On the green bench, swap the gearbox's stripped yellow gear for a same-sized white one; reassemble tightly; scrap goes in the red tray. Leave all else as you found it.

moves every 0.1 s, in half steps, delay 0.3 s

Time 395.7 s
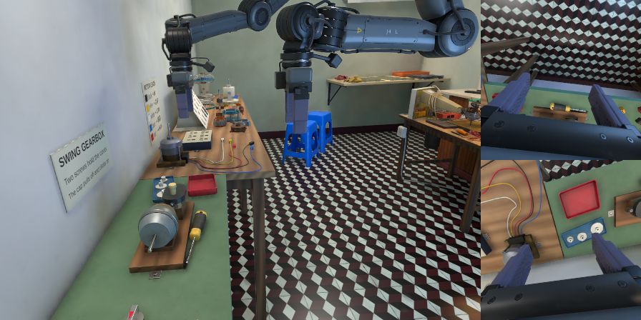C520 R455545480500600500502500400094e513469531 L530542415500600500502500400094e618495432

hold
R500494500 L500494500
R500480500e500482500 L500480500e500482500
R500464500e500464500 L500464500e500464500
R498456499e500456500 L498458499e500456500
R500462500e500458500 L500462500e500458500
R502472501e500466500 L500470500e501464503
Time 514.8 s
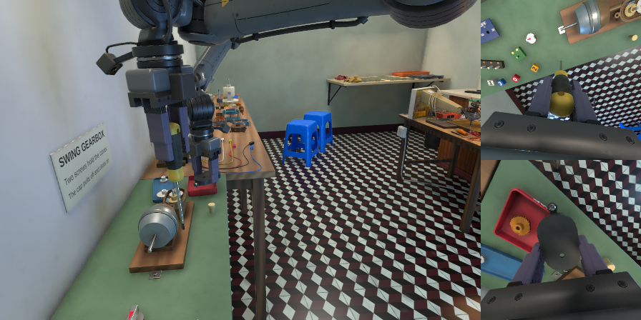C520 R470588452500600500583500444054e491483519 L472537359501600500544500590031e548482332

R473458436500464500500
R471462435501464498500
R471474430501464498500
R470486427500464500500
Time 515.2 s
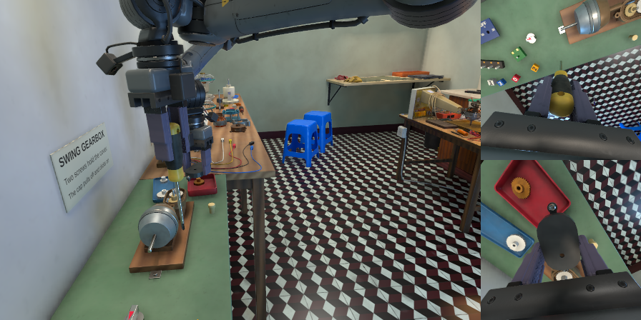C520 R466579442500600500592500461054e484483512 L472537359501600500544500590031e548482332

R472500433500468500500
R474514441500474500500
R484528460499482502500
R491536479499490502500
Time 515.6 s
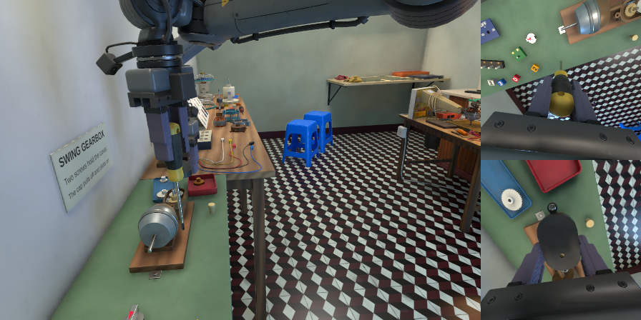C520 R458572425500600500600500492054e476482497 L472537359501600500544500590031e548482331

R497534494
R498524499
R500514500
R500510500
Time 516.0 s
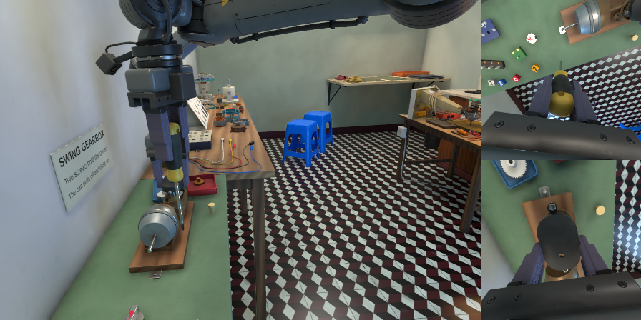C520 R455577415500600500600500506054e472480485 L472537359501600500544500590031e548482332

R500504500
hold
hold
hold
